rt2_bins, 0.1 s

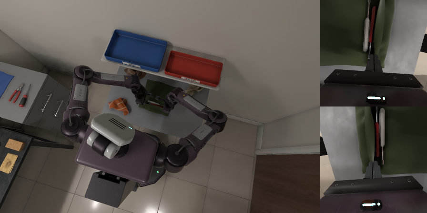R 406 -104 793, -8 18 -98, 100 -1 -8, 2. L 414 58 795, -9 -17 -98, -100 2 8, 2. Base. Camera 66 -163 2041, 27 8 -96, 27 -96 0

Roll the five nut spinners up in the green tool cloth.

0 128 128 128 128 128 128 248 128 128 128 128 128 128 248 128 128 128
